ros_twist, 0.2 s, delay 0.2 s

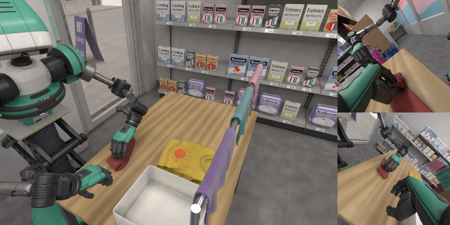R 585 -175 97, -1 17 -98, -9 98 17, 35, tips 15 22 124, 21 72 125, 4 72 125, -13 72 121, -27 75 110. L 494 36 27, -1 -28 -96, 1 96 -28, 7, tips 16 -39 122, 21 -60 124, 4 -63 124, -12 -60 122, -28 -62 109. Base. Camera 1003 -428 666, -40 74 -55, 88 47 -2

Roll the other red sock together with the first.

right_twist: {linear: {x: 0.000, y: 0.000, z: 0.000}, angular: {x: 0.00, y: 0.00, z: 0.00}}
right_gripper: {position: 0.035}
right_thumb: {thumb_x: 0.000, thumb_y: 0.000, thumb_z: 0.000}
right_index: {index_x: 0.000, index_y: 0.000, index_z: 0.000}
right_middle: {middle_x: 0.000, middle_y: 0.000, middle_z: 0.000}
right_ring: {ring_x: 0.000, ring_y: 0.000, ring_z: 0.000}
right_little: {little_x: 0.000, little_y: 0.000, little_z: 0.000}
left_twist: {linear: {x: 0.000, y: 0.000, z: 0.000}, angular: {x: 0.00, y: 0.00, z: 0.00}}
left_gripper: {position: 0.002}
left_thumb: {thumb_x: 0.000, thumb_y: 0.000, thumb_z: 0.000}
left_index: {index_x: -0.003, index_y: 0.008, index_z: 0.001}
left_middle: {middle_x: 0.000, middle_y: 0.007, middle_z: 0.000}
left_ring: {ring_x: 0.000, ring_y: 0.012, ring_z: 0.000}
left_little: {little_x: 0.000, little_y: 0.006, little_z: 0.000}
cmd_vel: {linear: {x: 0.000, y: 0.000}, angular: {z: 0.00}}
